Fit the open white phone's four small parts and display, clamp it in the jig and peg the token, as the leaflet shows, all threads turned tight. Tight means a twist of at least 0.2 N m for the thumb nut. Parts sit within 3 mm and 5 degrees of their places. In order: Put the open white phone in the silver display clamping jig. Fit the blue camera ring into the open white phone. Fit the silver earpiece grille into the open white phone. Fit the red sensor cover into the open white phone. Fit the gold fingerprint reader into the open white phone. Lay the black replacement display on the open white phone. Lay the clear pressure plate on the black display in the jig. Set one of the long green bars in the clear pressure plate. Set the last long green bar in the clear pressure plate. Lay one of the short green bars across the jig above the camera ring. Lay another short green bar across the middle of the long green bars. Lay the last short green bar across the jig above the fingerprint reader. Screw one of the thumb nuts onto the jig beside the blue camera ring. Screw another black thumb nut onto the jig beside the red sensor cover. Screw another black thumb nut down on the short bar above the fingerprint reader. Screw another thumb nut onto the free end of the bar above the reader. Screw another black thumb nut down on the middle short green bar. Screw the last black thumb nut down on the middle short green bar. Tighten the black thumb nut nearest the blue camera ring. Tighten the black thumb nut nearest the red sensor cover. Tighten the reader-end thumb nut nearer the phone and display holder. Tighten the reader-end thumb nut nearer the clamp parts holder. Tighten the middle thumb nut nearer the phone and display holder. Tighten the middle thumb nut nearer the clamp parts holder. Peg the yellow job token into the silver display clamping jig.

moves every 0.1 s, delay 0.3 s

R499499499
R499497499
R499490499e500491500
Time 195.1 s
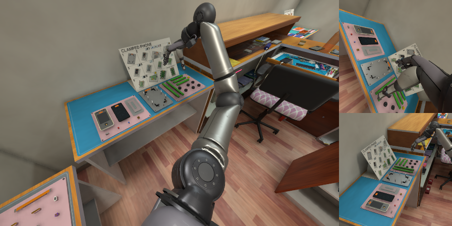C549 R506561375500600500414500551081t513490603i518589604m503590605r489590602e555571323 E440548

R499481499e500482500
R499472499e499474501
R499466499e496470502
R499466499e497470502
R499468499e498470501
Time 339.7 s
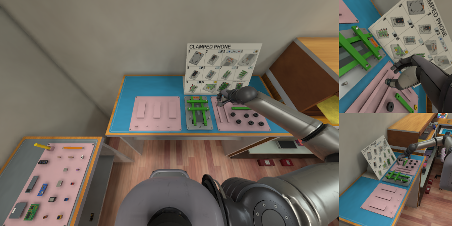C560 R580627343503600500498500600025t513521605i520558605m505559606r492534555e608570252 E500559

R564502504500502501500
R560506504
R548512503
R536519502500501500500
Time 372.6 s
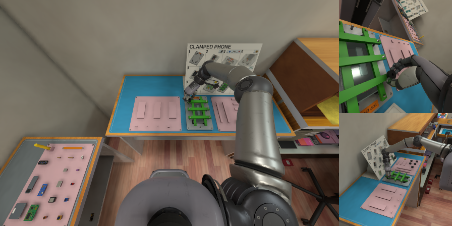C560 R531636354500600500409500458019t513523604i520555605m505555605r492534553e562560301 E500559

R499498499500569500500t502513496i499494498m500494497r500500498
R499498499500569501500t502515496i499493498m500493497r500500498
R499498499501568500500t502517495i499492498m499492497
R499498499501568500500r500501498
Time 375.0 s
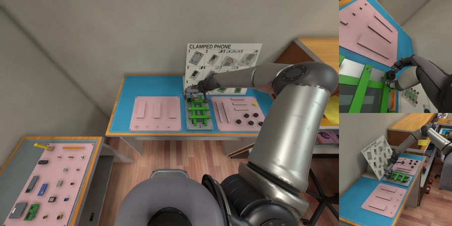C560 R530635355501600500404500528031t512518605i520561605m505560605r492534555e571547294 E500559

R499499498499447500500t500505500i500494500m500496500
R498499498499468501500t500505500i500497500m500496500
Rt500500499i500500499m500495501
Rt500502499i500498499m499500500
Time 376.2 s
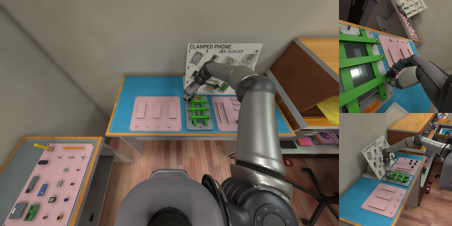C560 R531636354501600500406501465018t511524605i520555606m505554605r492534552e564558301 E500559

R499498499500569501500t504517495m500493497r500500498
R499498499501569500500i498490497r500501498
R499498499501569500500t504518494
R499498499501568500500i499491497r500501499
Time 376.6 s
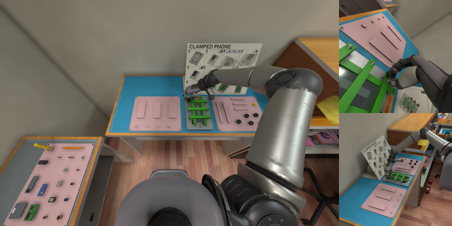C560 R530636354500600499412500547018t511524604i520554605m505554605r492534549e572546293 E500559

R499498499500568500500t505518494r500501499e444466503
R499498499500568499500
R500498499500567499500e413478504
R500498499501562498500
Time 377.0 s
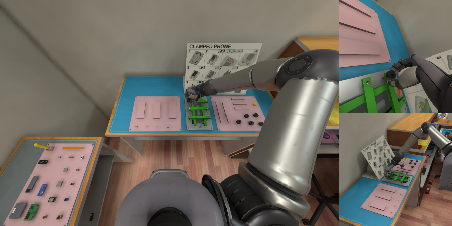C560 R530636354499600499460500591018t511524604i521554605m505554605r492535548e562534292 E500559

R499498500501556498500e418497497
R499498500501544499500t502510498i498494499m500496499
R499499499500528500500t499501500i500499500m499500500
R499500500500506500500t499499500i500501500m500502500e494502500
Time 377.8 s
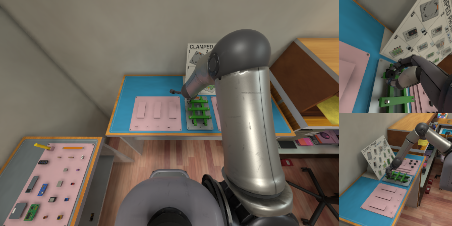C560 R531636354500600500545500589022t512522605i521556606m505556605r492536547e531530292 E500559

R499500499500434501500t501498500i499502500r500498505
R499499499501432500500r500499505
R500499499501431500500r500500504
R501499499501431500500r500500503e544535500
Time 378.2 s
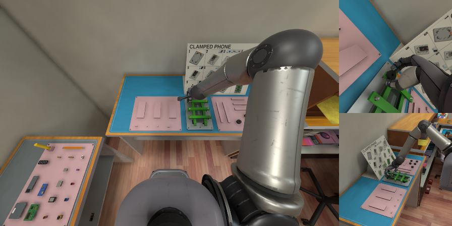C560 R530636354500600499483501599030t512518605i521561606m505560605r492534551e555532292 E500559

R502499499500431500500
R501499499500432500500
R500499499500432500500
R500500498500432500500t500505500i500496500m500497501
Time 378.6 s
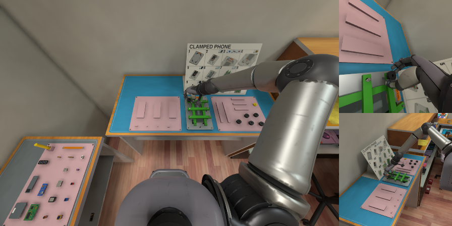C560 R530636354500600500419500559030t512518605i520561606m505560605r492534555e571542292 E500559

R500500498500432500500t500506500i500494500m500496501
R499499498500434500500t500506500i500494500m500495500
R499498498499451500500t500505500i500494500m500494500
R499498498499472500500t500500499i500498499m500494499
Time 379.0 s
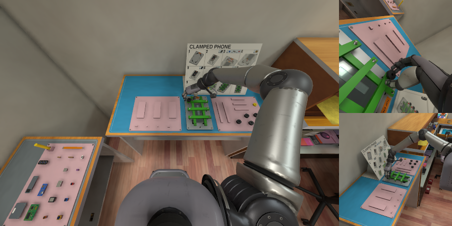C560 R531636354500600501403501477022t513522605i520557606m505557606r492534555e567555298 E500559

Rt500507498i499495499m500498499
Rt501514496i499493498m500496498r500500498
Rt502520494i499491497m500494497
Ri499491497m500493496r500500497
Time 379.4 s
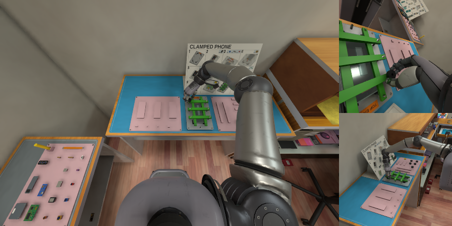C560 R531636354500600500415500447020t513522605i520555606m505554606r492534555e560562303 E500559

R499498498500510500500i499490497m500492496
R499498498500530500500m500492497r500500498
R499498498500549500500r500500498
R500498498501562500500
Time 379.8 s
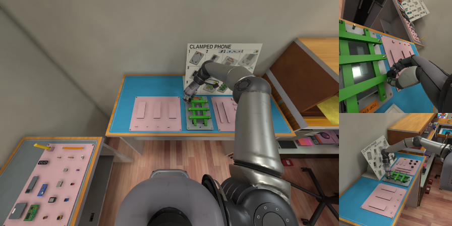C560 R531636354500600500415500448018t512524604i520555605m505554605r492534552e560562302 E500559

R499498498501567500500r500500498
R499498499500569501500
R499498499500569501500t505518494r500500498
R499498499500569501500
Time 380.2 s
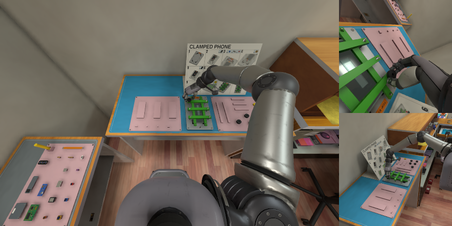C560 R531636354501600500400501504017t511525604i521554605m505554605r492534550e570552296 E500559

R499498499500569500500
R499498499501569500500i498491497r500501499
R499498499501568499500e440467503
R499498499501568499500
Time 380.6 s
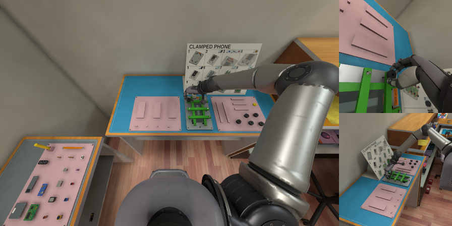C560 R530636354500600499431500573018t511524604i521554605m505554605r492534549e569540292 E500559

R500498499500565499500
R500498499500559499500t506518494r500501499
R500498499501552499500e419497496
R499498499501534499500t502510497i499494498m500496498e452502497
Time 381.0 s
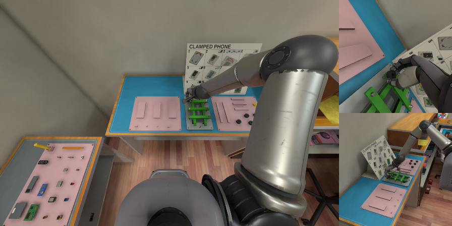C560 R530636354499600499500501600017t511524604i521554605m505554605r492535548e548530293 E500559

R499498499501504499500t499501500i500499500m500499500r500499501e501500500
R499498500500475500500t498499500i500501500m500502500e544499503
R499498499500453500500t499498500i500502500m500503500
R499499499500440501500t499497500i500503500m500504500
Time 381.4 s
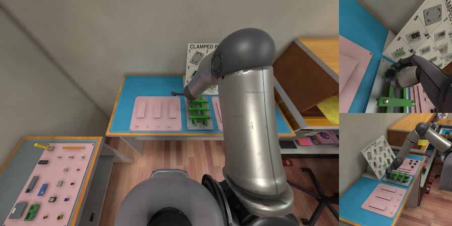C560 R531636354500600500539500592020t512523605i521556606m505554605r492535548e531530292 E500559

R499499499500434501500t500496500i500505500m500505500r500500501
R499499499500432500500i499503500r500499504
R500499499501432500500r500499505
R501500499501432500500r500499505e547536499
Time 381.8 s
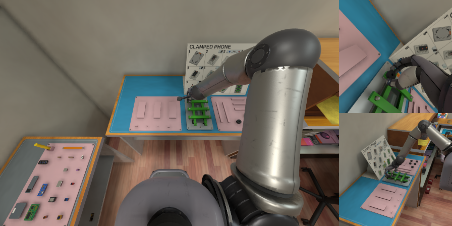C560 R530636354500600499485500599026t512520605i521559606m505558605r492535548e554531293 E500559

R502500499501432500500r500500504
R501500499500431500500
R500499499500431500500t501500500
R500499499500432500500t501504500i500497500m500497500
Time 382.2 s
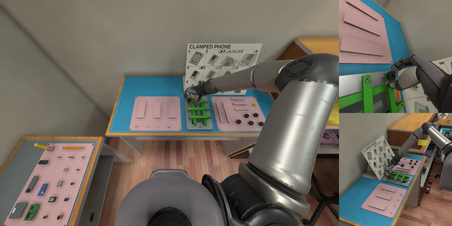C560 R530636354500600500421500561030t512518605i520560606m505561605r492533554e571542292 E500559

R500499498500432500500t501506500i500494500m500495500
R500499498499433500500t500506500m500495500
R499499498499449500500t500505500i500494500m500495500
R499499498499470500500t500500499i500499500m500495500
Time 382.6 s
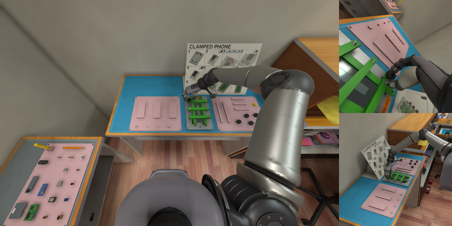C560 R531636354500600501402501479023t513522605i520557606m505557605r492534555e568555298 E500559

Rt500505498i499496499m500498499
Rt500513496i499493498m500496498r500500498
Rt501517495i499491497m500495497
Rt502518495i499490497m500493497r500500497
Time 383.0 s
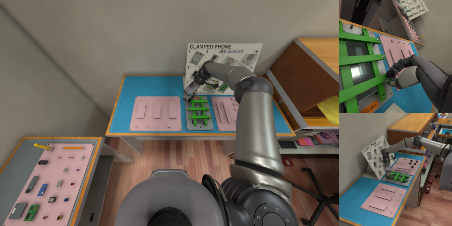C560 R531636354500600500416500446020t513522604i520556606m505554606r492534555e560563303 E500559

R499498498500508500500
R499498498500528500500r500500498
R499498498500548500500r500500498
R499498498500562500500
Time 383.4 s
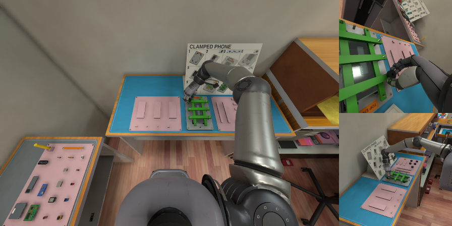C560 R531636354500600500415500447018t512524604i520555606m505554605r492534552e560562303 E500559

R499498498500567500500t504517495r500500498
R499498499500568501500
R499498499501569501500t505517495r500500498
R499498499501569501500
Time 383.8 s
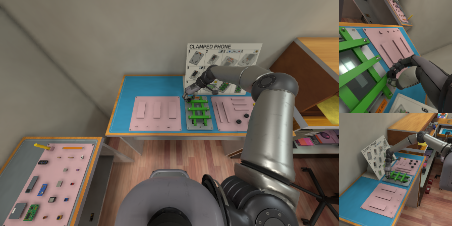C560 R531636354501600500400501502018t511524604i520555605m505554605r492534550e570553297 E500559

R499498499500569500500
R499498499500569500500r500501499
R499498499500569499500e439465503
R499498499501568499500
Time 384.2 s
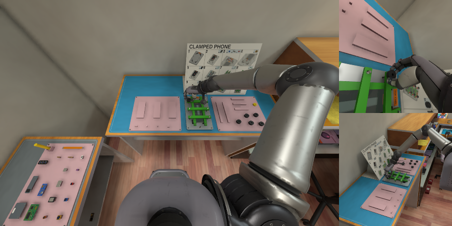C560 R530636354500600500430500571018t511524604i520554605m505554605r492534548e570540291 E500559

R500498498500566498500t506517494r499501499
R500498499500560498500
R499498500501554499500e420497498
R499498500502535499500t502509498i499494499m500496499
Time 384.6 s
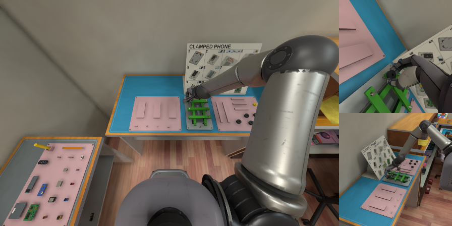C560 R531636354499600499507501600018t512524604i520555606m505554605r491535547e549530293 E500559

R499498499501504500500t499501500i500499500m500501500r501500500e501500501
R499498500500473500500t499499500i500501500m500502500e542499502
R499499499500451500500t499498500i500502500m500503500
R498499499500439501500t499497500i500503500m500504500
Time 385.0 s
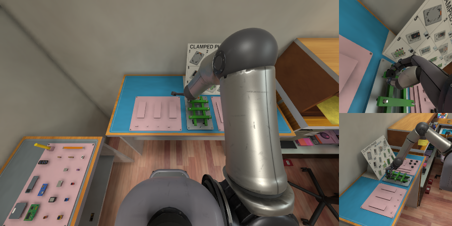C560 R531636354500600500538500593020t513523605i521556606m505555605r492535547e531530292 E500559

R499499499500434501500t499496500i500505500m500505500r500499502
R499499499500432500500m500503500r500499504
R500499499501431500500t500498500i499502499r500499505
R501500499501431500500r500499505e546537500
